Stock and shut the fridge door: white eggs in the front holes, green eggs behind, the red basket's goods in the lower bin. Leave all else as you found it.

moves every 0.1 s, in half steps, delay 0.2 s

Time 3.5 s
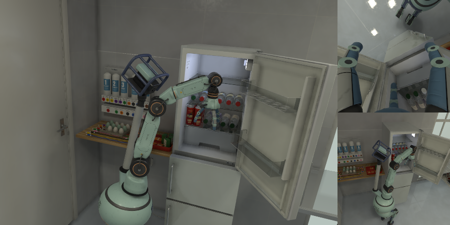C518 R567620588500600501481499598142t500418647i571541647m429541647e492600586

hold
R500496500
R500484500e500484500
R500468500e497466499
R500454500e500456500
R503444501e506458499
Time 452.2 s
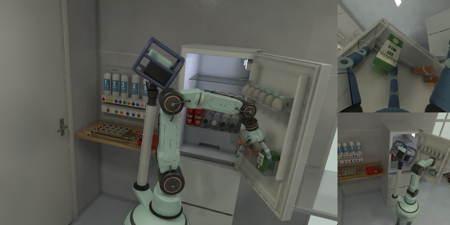C518 R623632525547588505478506597112t500436647i597556627m487509647e508570509

R498450502502500496500
R494438500500500496500
R470446493500500496500
R440458489500500494500
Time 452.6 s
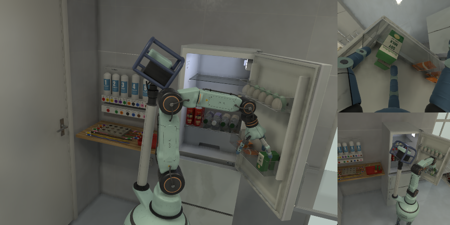C518 R622626525549587506478506597112t500436647i597556627m487508647e506570509

R420472484502500492500
R416484482502500494500
R430490484500500496500
R450492489500500496500
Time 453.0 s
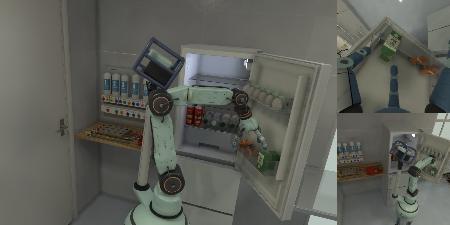C518 R612617523553585507478506597112t500436647i597556627m487508647e493572507

R474496493
hold
hold
hold
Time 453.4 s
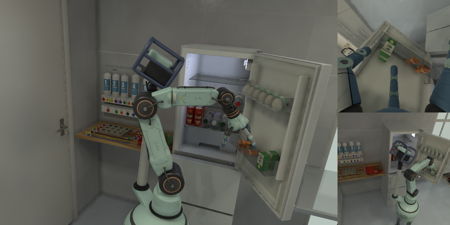C518 R600615520556583507478506597112t500436647i597556627m487508647e480576507

Rt500502500m506496500
hold
Rm505496499
hold
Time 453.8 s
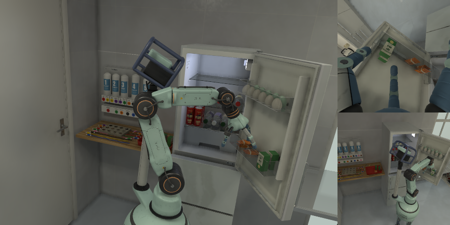C518 R600615520555583507478506597111t500437647i597556627m488508647e481576507

hold
hold
hold
hold
hold
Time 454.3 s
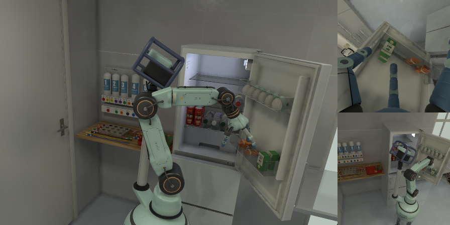C518 R600615520555583507478506597106t500438647i597556627m493504647e481576507

hold
B500503501
B499506502
B499509504
B499512505
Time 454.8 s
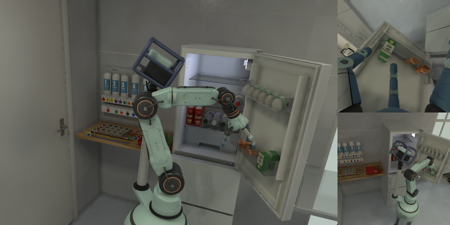C518 R600615521555583507478506597106t500438647i597556627m493504647e480576507

B499515505
R500500502 B498518506
B498521507
B498523509
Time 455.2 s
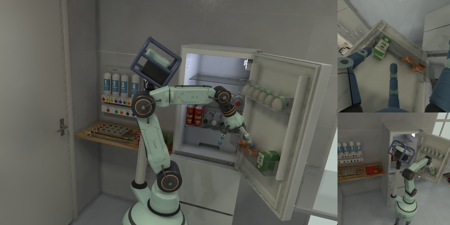C518 R597615527555583508477506597106t500438647i597556627m493504647e478576511

B498525510
B497527510
B497530510
B497532511
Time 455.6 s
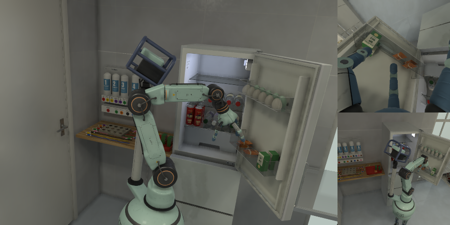C518 R591615538555583509474506596106t500438647i597556627m493504647e473576518

B496533513
B496535513
B496536513
B496537514
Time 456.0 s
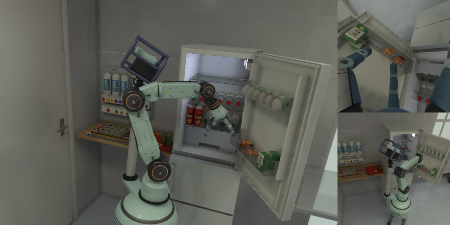C518 R581615554554583512470506595106t500438647i597556627m493504647e463576531

B496539515
B496539514
B496539514
B496540515
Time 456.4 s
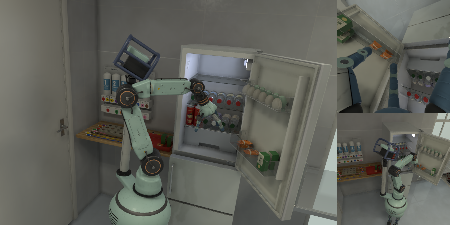C518 R571615569554583514467506594106t500438647i597556627m493504647e455576540

B496540515
B496540514
B496539514
B496538514
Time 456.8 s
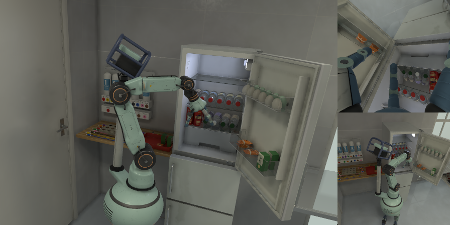C518 R559615586553583516463506593106t500438647i597556627m493504647e445576552

B496537514
B496536513
B497534513
B497533512
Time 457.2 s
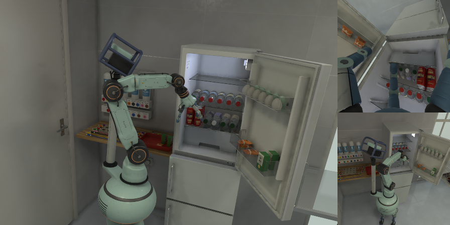C518 R547615602553583518459506591106t500438647i597556627m493504647e434576563

B497531511
B497529511
B497527510
B497525509
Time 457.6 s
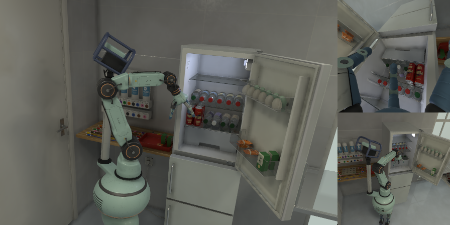C518 R536615615552583520456506589106t500438647i597556627m493504647e424576572

B498522508
B498519507
B498517506
B499514505
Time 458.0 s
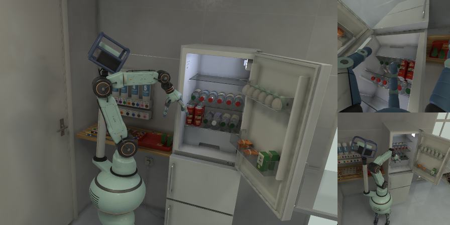C518 R527615624552583521453506588106t500438647i597556627m493504647e416576578

B499511504
B499508503
B500505502
hold
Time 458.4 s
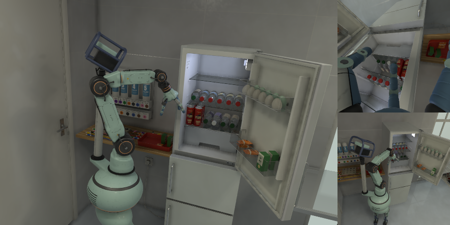C518 R523615629551583522452506587106t500438647i597556627m493504647e412576582

hold
hold
hold
hold
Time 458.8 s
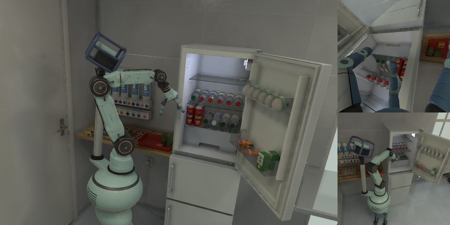C518 R523615630551583522452506587106t500438647i597556627m493504647e411576583

hold
hold
R486522512500508500500
R469546526499516502500
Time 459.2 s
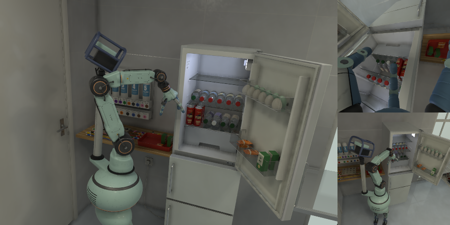C518 R522615630551583522452506587106t500438647i597556627m493504647e411576583

R454564538499524502500
R448576544499528502500
R446582550501528503500
R448582553501528503500
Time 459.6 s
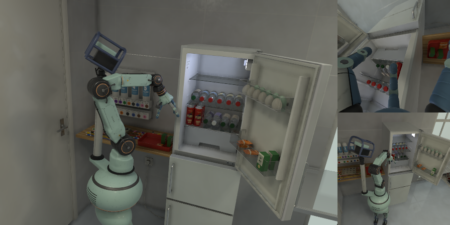C518 R515626635553584515464506593106t500438647i597556627m492504647e414577573

R453578561501528503500
R460576571501528503500
R472570581503526505500
R480566588503524505500
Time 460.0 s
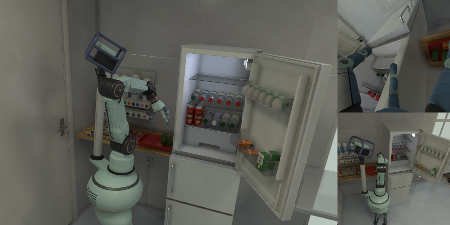C518 R504643647553584504484506598106t500438647i597556627m492504647e432574567

R492558596501520503500
R502550599501518503500
R510544602501516503500
R513540603502514501500
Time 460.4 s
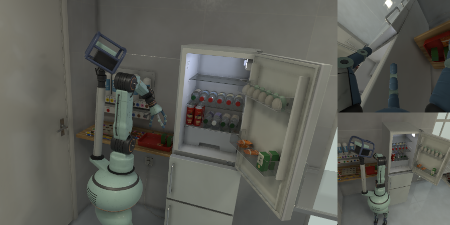C518 R501657666552586494501506600106t500438647i597556627m492504647e446570589

R515540604502512501500
R515540604503512503500
R515538604503514503500
R515538604502514501500
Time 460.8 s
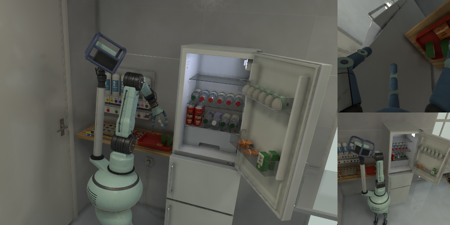C518 R503666688550586488512507599106t500438647i597556627m492504647e453573616

R515538604502512501500
R517538604502512501500
R517538604502514501500
R517538604502514501500
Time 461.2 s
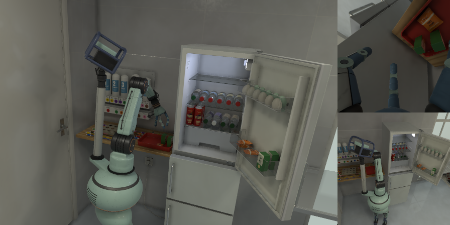C518 R505674710547587484522506597106t500438647i597556627m492504647e459583640

R515538599502512501500
R514534593502510501500
R514526576502510501500
R510520556502508501500
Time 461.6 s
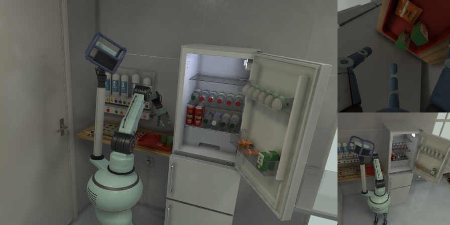C518 R508682732545587479532507595106t500438647i597556627m492504647e463602661

R505510529
hold
hold
hold
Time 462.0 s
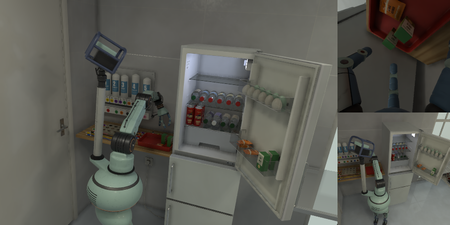C518 R510686742543587477536507593106t500438647i597556627m492504647e464618672

R515520492502496501500
R530542484502494501500
R538552479500494500500
R538556481500494500500
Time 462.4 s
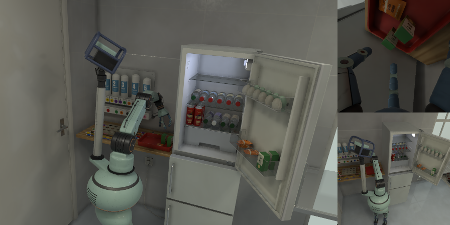C518 R512689741543588479534506594106t500438647i597556627m492504647e465617672

R525558489500494500500
R513556494
R505550497
R501542498
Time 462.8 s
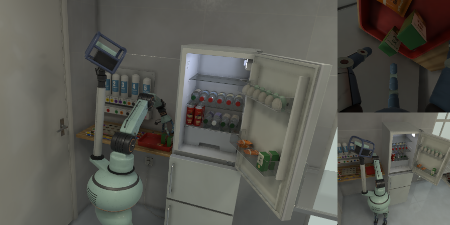C518 R518701737544587480531506595106t500438647i597556627m492504647e469617671

R500532500
R498522499
R497516497
R497512495
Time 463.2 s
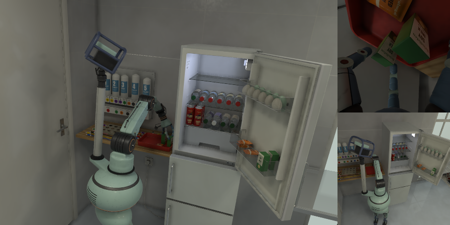C518 R519710737544587480531506595106t500438647i597556627m492504647e470621673

R499506496
Rm501500500
hold
Rm502499500
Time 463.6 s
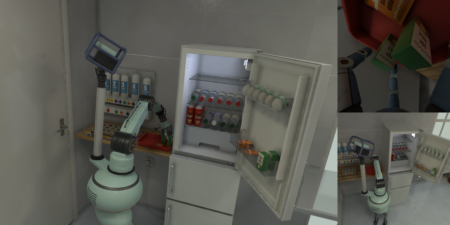C518 R518711736544587480531506595106t500438647i597556627m493504647e470621673

Rt500510501m502498500
Rt500514501m502497500
Rt500514500m501497499
Rt500514500m500497499
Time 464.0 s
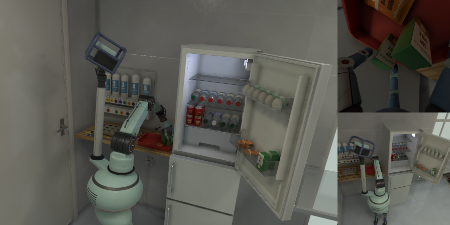C518 R518711736544587480531506595102t500443647i597556627m494504647e470621673

Rt500514499m497498499
Rt500514499m495497499
Rt500515499m495494499
R500500500t500515498m500491497
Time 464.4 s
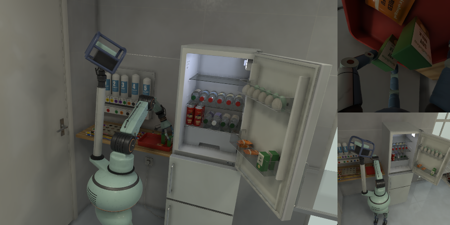C518 R518711736544587480531506595098t500453648i597556627m492508648e470620673

Rt500515498m505488496
Rt500513497
hold
hold
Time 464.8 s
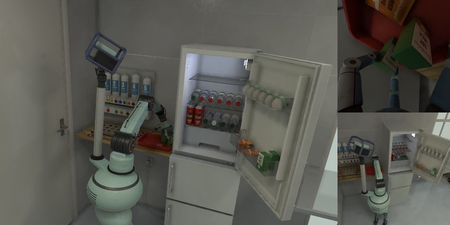C518 R518711736544587480531506595098t500457648i597556627m487511649e470621673

R500484500
R500464500
R500442500
R498426499
